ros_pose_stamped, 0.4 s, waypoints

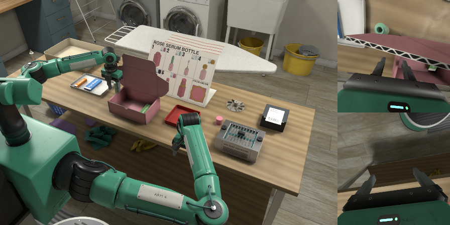R 463 -433 80, 0 0 -100, 0 100 0, 110. L 714 127 106, 0 -1 -100, -1 -100 1, 48. Base. Camera -312 -745 1045, 68 35 -65, 46 -89 -1
right_pose: {position: {x: 0.4631, y: -0.4333, z: 0.0798}, orientation: {x: 0.000, y: -1.000, z: -0.001, w: 0.001}}
right_gripper: {position: 0.1100}
left_pose: {position: {x: 0.7144, y: 0.1272, z: 0.1061}, orientation: {x: 1.000, y: -0.004, z: 0.000, w: 0.004}}
left_gripper: {position: 0.0478}
base: {forward: 0.0000, left: 0.0000, turn_left: 0.000}

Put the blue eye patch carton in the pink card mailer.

right_pose: {position: {x: 0.4632, y: -0.4333, z: 0.0795}, orientation: {x: 0.000, y: -1.000, z: 0.000, w: 0.001}}
left_pose: {position: {x: 0.7281, y: 0.2256, z: 0.0995}, orientation: {x: 1.000, y: -0.003, z: -0.002, w: 0.004}}
base: {forward: -0.0003, left: 0.0003, turn_left: 0.001}
